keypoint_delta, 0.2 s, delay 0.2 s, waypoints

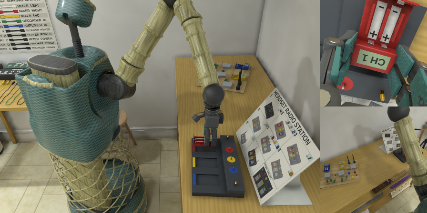R 186 814 911, 0 100 1, 10 -1 99, 55. Base. Camera 901, -3 57 82, 100 5 0

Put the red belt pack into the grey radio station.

R510520500501500509500500493 B500500500
